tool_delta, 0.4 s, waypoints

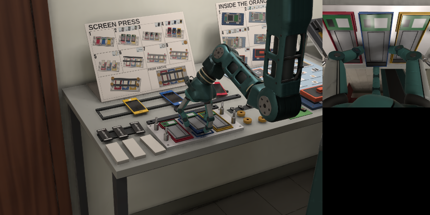R 131 698 1224, 2 100 -2, 100 -2 -7, 63, tips 0 -41 152, 35 20 152, -34 19 152. Base. Camera 1596, 0 46 89, 100 -1 0

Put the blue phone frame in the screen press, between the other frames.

R500500508502502502486t500512497i486487495m513492496 B500500500
